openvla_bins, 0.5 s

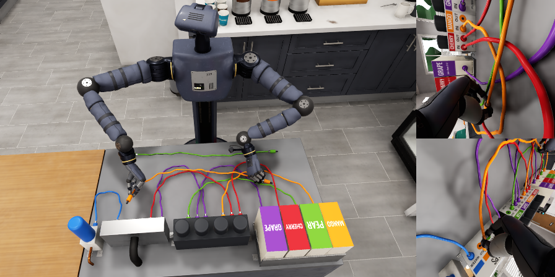R -344 240 1194, -38 92 -2, 89 37 27, 0, tips 15 47 122, 15 64 127, 7 45 63, -10 43 56, -22 42 51. L 264 199 1328, 69 59 42, 29 -76 58, 6, tips 14 -32 124, 16 -62 125, 6 -44 75, -10 -40 66, -21 -39 60. Base. Camera 2052, -2 -62 -79

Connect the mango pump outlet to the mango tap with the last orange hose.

128 128 128 128 128 128 0 128 128 128 128 128 128 128 128 128 128 128 128 128 128 128 128 129 126 132 118 135 17 128 128 128 128 127 129 128 128 128 128 128 128 128 128 128 128 128 128
